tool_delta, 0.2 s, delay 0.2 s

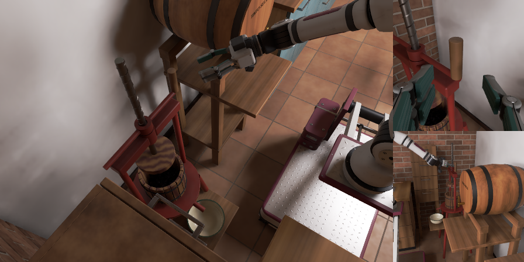R -10 614 626, -93 33 -13, -14 0 99, 60. Camera 1785, -5 84 54, 100 6 0

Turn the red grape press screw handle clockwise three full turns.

R504500509500505500497
